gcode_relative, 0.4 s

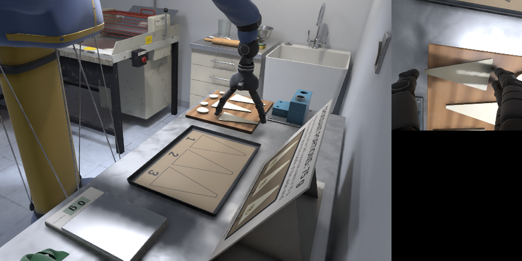R 829 -70 45, 0 -1 -100, -98 21 0, 152, tips 0 -94 176, 15 92 178, -15 92 178. Camera 839 -1181 549, -15 87 -47, 98 19 4

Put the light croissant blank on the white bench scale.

G91 G1 X6.0 Y-0.7 Z-8.5 A0.2 B0.2 C0.0 S152.3
